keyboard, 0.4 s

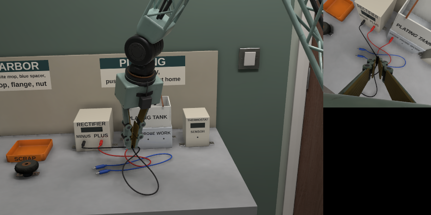R -109 479 1094, -17 95 27, 88 2 48, 10. Base. Camera 584, -1 32 95, 100 2 0

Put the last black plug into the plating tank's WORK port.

> d70 f13 w47 e16 x10
